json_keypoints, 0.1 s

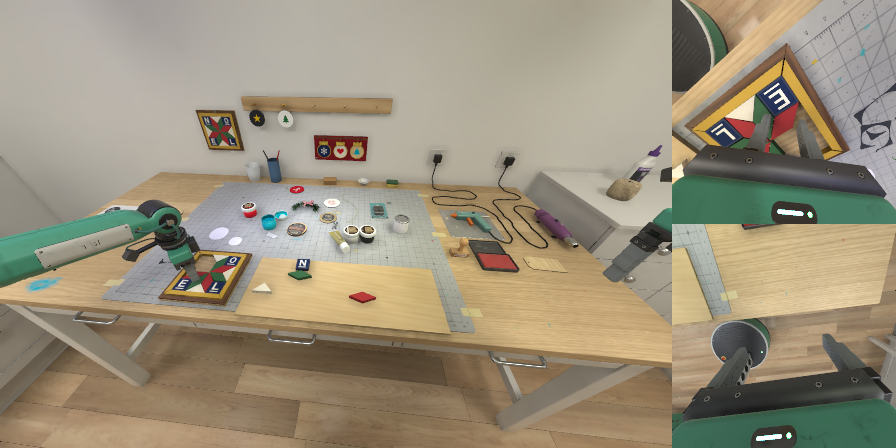R 408 -525 263, 0 0 -100, 0 -100 0, 110. L 574 451 33, 0 0 -100, 75 66 0, 39. Base. Camera 141 3 563, 79 3 -61, 3 -100 0
{"right": {"points": [408.8, -524.3, 382.5, 408.2, -459.7, 262.3, 408.3, -589.7, 262.8]}, "left": {"points": [573.7, 451.6, 153.1, 595.8, 470.5, 33.1, 551.5, 432.1, 33.2]}, "base": [0.0, 0.0, 0.000]}

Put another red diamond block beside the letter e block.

{"right": {"points": [408.8, -524.0, 382.7, 408.3, -459.4, 262.5, 408.4, -589.4, 262.9]}, "left": {"points": [573.6, 451.7, 153.3, 595.9, 470.7, 33.3, 551.5, 432.1, 33.3]}, "base": [-0.1, 0.1, 0.000]}
